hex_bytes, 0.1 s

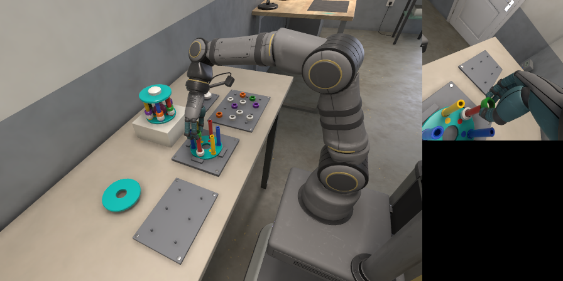R -68 428 490, 0 100 0, -42 0 -91, 19, tips 13 23 104, 18 54 105, 4 56 105. Base. Camera 545, -5 68 73, 100 7 0

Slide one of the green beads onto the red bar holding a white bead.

8017F7816800800800F32800800800800800800800800800800800800
